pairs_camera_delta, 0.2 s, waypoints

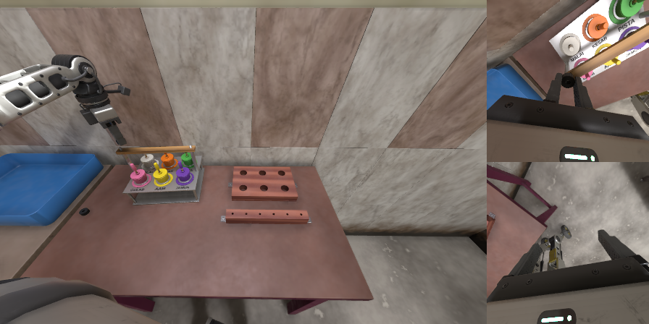R 449 194 216, 0 73 68, 81 40 -43, 110. L -411 -75 541, 0 73 68, 73 47 -50, 23. Base. Camera 1342, 0 -73 -68

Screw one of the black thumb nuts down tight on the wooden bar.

L: position x=+1 y=+1 z=+1 rotation rx=+0.0 ry=-0.2 rz=+0.0 grip=-9 | base forward=+0 left=+0 turn_left=+0.0
